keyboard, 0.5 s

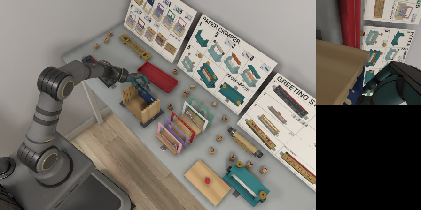R -47 966 678, 57 62 -54, 72 -6 69, 4, tips 13 28 105, 13 51 107, 5 37 60. Base. Camera 1079, 1 85 53, 100 -1 0

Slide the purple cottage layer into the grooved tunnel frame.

> d1 r12 s2 thumb 0 -1 0 index 1 -4 0 middle 0 0 1
